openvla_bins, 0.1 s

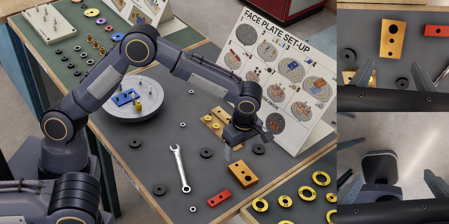R -134 291 754, 1 71 71, -36 66 -66, 110. L 212 120 1225, 1 71 71, -85 37 -37, 66. Base. Camera 1046, -1 -71 -70

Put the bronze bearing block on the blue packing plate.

128 128 128 128 128 128 255 129 133 132 128 128 128 154 128 128 128
